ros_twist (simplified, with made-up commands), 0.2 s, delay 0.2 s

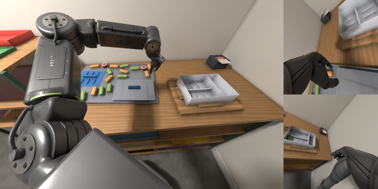R 399 -317 389, 0 0 -100, 100 0 0, 81, tips 13 -10 103, 18 89 104, 3 90 105, -11 90 102, -24 88 86. L 551 240 144, -13 22 -97, -97 19 17, 19, tips 13 -17 104, 13 -61 105, 5 -36 62, -8 -33 55, -18 -33 50. Base. Head 33 48. Camera 119 42 468, 56 36 -75, 54 -84 0

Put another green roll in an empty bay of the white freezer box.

right_twist: {linear: {x: 0.000, y: 0.000, z: 0.000}, angular: {x: 0.00, y: 0.00, z: 0.00}}
right_gripper: {position: 0.081}
right_thumb: {thumb_x: 0.000, thumb_y: 0.000, thumb_z: 0.000}
right_index: {index_x: 0.000, index_y: 0.000, index_z: 0.000}
right_middle: {middle_x: 0.000, middle_y: 0.000, middle_z: 0.000}
right_ring: {ring_x: 0.000, ring_y: 0.000, ring_z: 0.000}
right_little: {little_x: 0.000, little_y: 0.000, little_z: 0.000}
left_twist: {linear: {x: -0.021, y: 0.242, z: -0.011}, angular: {x: -0.16, y: -0.17, z: 0.65}}
left_gripper: {position: 0.019}
left_thumb: {thumb_x: 0.000, thumb_y: 0.000, thumb_z: 0.000}
left_index: {index_x: 0.000, index_y: 0.000, index_z: 0.000}
left_middle: {middle_x: 0.000, middle_y: 0.000, middle_z: 0.000}
left_ring: {ring_x: 0.000, ring_y: 0.000, ring_z: 0.000}
left_little: {little_x: 0.000, little_y: 0.000, little_z: 0.000}
cmd_vel: {linear: {x: 0.000, y: 0.000}, angular: {z: 0.00}}
head: {pan: 0.00, tilt: 0.00}
